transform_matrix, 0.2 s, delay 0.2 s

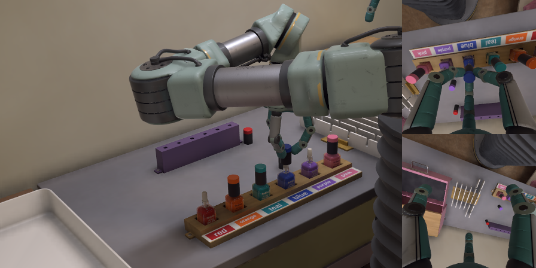R 433 -130 300, 0 0 -100, 0 100 0, 142, tips 0 -82 147, 71 41 147, -71 41 147. L 381 199 103, 0 0 -100, -54 84 0, 17, tips 0 17 146, 14 -8 145, -14 -7 145. Base. Camera -531 749 616, 85 -34 -41, -40 -91 -6
right matrix: -1.000 0.002 -0.003 0.433 0.002 1.000 0.001 -0.130 0.003 0.001 -1.000 0.300; gripper: 0.142; thumb: 0.000 -0.082 0.147; index: 0.071 0.041 0.147; middle: -0.071 0.041 0.147
left matrix: -0.839 -0.544 -0.005 0.381 -0.544 0.839 0.002 0.199 0.003 0.005 -1.000 0.103; gripper: 0.017; thumb: 0.000 0.017 0.146; index: 0.014 -0.008 0.145; middle: -0.014 -0.007 0.145
base: 0.000 0.000 0.000

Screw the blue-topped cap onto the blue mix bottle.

right matrix: -1.000 0.003 -0.002 0.433 0.003 1.000 0.001 -0.130 0.002 0.001 -1.000 0.300
left matrix: -0.927 -0.375 0.001 0.381 -0.375 0.927 -0.003 0.199 0.000 -0.003 -1.000 0.085; gripper: 0.002; thumb: 0.000 0.008 0.142; index: 0.004 -0.001 0.140; middle: -0.004 -0.002 0.140
